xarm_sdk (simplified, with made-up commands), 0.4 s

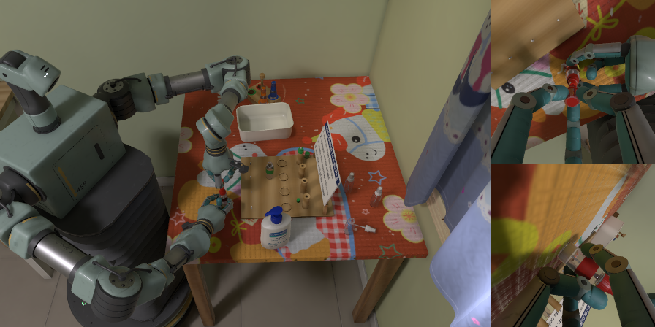R 386 211 23, -16 89 -43, -10 42 90, 29, tips 0 29 103, 20 9 153, -17 4 151. L 382 221 124, 0 0 -100, 45 -89 0, 13, tips 0 13 146, 13 -8 146, -13 -7 146. Base. Camera 828 -375 1102, -32 55 -77, 88 48 -3
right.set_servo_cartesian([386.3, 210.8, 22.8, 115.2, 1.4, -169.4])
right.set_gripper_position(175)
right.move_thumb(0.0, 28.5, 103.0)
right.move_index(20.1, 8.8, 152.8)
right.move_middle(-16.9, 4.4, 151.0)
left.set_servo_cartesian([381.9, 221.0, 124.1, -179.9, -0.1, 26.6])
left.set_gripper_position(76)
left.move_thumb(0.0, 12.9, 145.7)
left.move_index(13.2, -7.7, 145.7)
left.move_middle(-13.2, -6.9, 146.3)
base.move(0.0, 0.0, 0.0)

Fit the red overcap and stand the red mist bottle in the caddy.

right.set_servo_cartesian([386.1, 210.8, 21.8, 115.4, 1.3, -169.4])
right.set_gripper_position(87)
right.move_thumb(0.0, 28.3, 102.3)
right.move_index(1.2, 2.0, 145.4)
right.move_middle(-0.3, 2.2, 145.0)
left.set_servo_cartesian([382.4, 220.4, 106.3, -180.0, -0.1, 26.6])
left.set_gripper_position(57)
left.move_thumb(0.0, -6.7, 134.2)
left.move_index(-13.4, 6.3, 127.2)
left.move_middle(14.3, 6.6, 125.8)
